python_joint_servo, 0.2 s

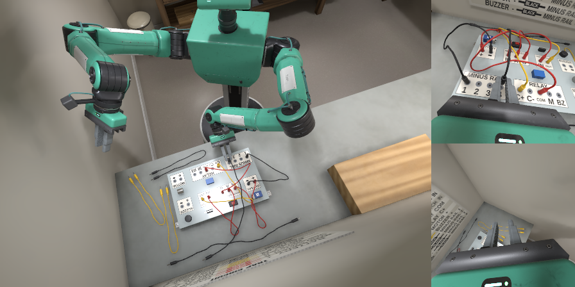R joints 133 37 -101 90 -99 93 70, 673 -254 478, 65 -27 -71, -39 -92 0, 22. L joints 108 9 -121 124 -123 101 146, 518 76 85, 71 39 -59, 49 -87 1, 11. Torso joints 553. Base. Camera 828 176 1033, -36 -17 -92, -21 97 -10
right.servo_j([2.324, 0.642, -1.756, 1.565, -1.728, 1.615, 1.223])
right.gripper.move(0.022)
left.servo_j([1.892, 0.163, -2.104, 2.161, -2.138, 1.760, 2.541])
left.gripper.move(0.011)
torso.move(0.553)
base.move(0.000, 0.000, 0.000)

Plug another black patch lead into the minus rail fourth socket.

left.servo_j([1.891, 0.155, -2.110, 2.158, -2.142, 1.773, 2.549])
left.gripper.move(0.000)
